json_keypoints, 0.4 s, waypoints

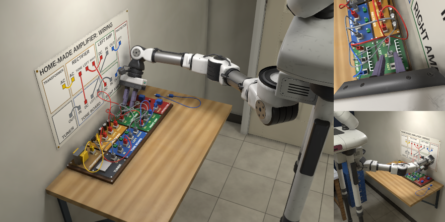R 868 -122 74, 1 57 -82, 100 -2 0, 25. Base. Camera 150 935 959, 36 -72 -59, -90 -43 -3
{"arm": {"points": [866.6, -190.0, 172.7, 845.5, -121.6, 73.8, 890.2, -122.5, 73.8]}, "base": [0.0, 0.0, 0.000]}

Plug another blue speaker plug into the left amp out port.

{"arm": {"points": [822.0, -202.5, 286.5, 818.6, -151.1, 175.8, 860.0, -167.9, 175.8]}}
